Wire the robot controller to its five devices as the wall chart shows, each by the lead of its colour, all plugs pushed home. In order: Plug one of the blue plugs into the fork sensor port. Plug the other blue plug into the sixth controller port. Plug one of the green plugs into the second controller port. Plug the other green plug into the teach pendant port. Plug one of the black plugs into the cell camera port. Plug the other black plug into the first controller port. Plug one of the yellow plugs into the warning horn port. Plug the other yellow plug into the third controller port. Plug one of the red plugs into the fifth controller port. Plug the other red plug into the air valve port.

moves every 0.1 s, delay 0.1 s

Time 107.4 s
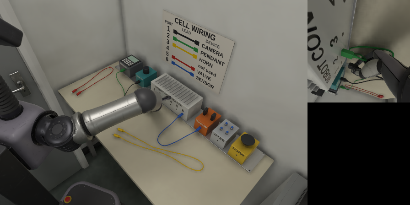C546 R492715465482506598486599492001t512529604i515549605m505538553r492537547e490632377

R503499504499499498500
R503499504
R503499503500500499500
R503499503
R503499503
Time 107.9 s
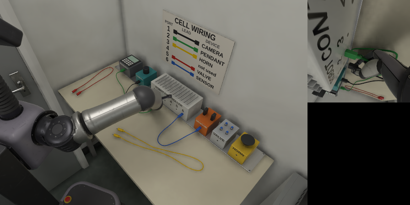C546 R494715467481506598487599491001t512529604i515549605m505538553r492537547e489632379

R503499504
R503499504
R504499504
R503499503
Rt502514496i501485495
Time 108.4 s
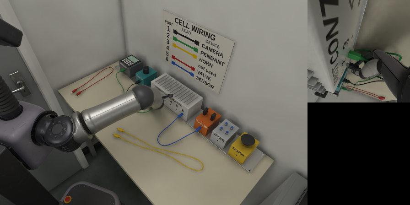C546 R495715468481506598487599491001t512530604i514549605m505538553r492537547e488633381

Rt503516494i502483493
Rt503518493i503481492
Rt504520492i504479490
Rt504522491i504477489
R501498502t506528487i506471485
R503498503t506529486i506471484
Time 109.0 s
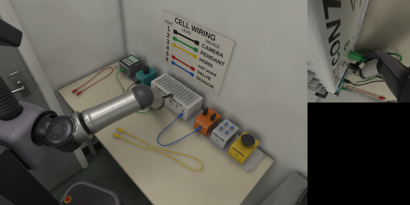C546 R495715468481506598487599491000t511530604i514549606m505538553r492537547e488633381

R504498504i506470483
R505498504t506529485
R505497505
R505497506
R506496506
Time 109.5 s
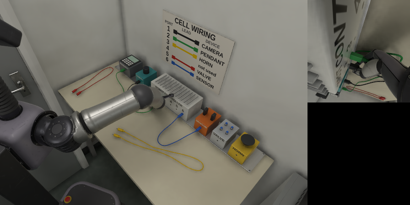C546 R496715469481507598487599491000t509532603i513549606m505538553r492537547e487633382

R506496506
R506496506
R505497506
R504497505
hold
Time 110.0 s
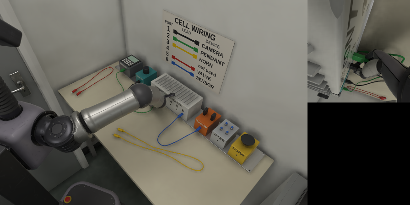C546 R497715470481507598487599490000t509532603i513550606m505538553r492537547e487633383

hold
R502497503
R500498502
R498498500
R497498499
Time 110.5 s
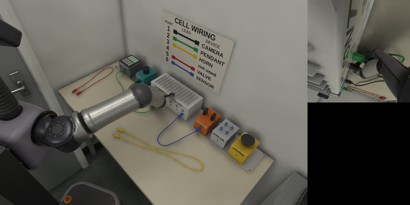C546 R497715470481507598487599491000t509532603i513550606m505538553r492537547e487633383

Rt506519492i505476489m500500502r500499502
Rt503504498i501493496m500499505r500498505
Rt503492500i500505499m500497507r500499506
Rt502491501i499507500m500499507r500498506
R499499500t502491501i500507500r500499504
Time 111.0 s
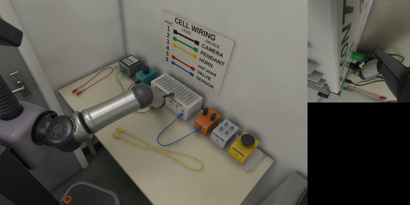C546 R497714470482506598487599491005t512526604i513553605m505536560r492535553e487632382

Rt500495501i499505500m500501503
Rt500499500i500504500
hold
Ri500501500
hold
Ri500499500
hold
Ri500499500
Ri500499500
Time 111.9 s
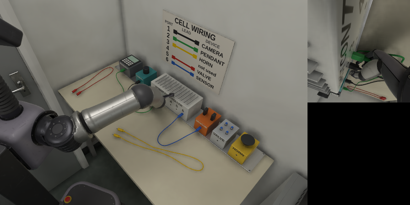C546 R497715469482506598487599491012t513522604i513558605m505537562r492534555e487632382

R498499495i500499500
R495499487i500499500
R490495476498500497500
R483489467495500492500
R477476464495500487500
R474462467498500483500
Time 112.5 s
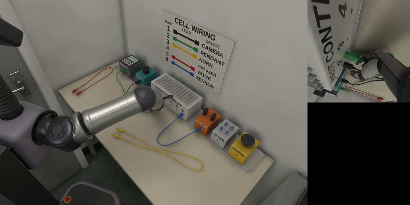C546 R493713461482510598492599488012t513522604i513557605m505537562r492534555e491627371

R474454474501499484500
R478457481502499489500
R484469488502499494500
R491484495
hold
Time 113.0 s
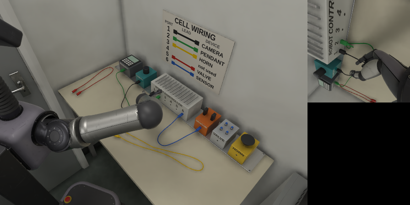C546 R485697452484513598510599489012t513522604i513557605m505537562r492534555e494624352

R498499500
hold
hold
R499499500 B499499500
B495494500
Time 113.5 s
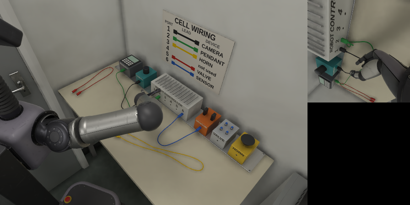C546 R484697452484512598510599489012t513522604i513557605m505537562r492534555e494624352

B486485500
B475473500
B467464501
B462458501
B459456501
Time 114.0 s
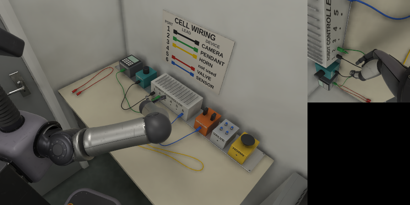C546 R493696434484512598510599489012t513522604i513557605m505537562r492534555e504624335

B460457501
B465462501
B472469500
B481479500
B491491500
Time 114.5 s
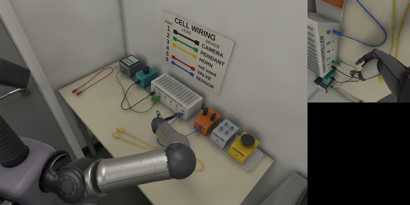C546 R505696412483512598510599489012t513522604i513557605m505537562r492534555e515624313

hold
hold
hold
hold
hold
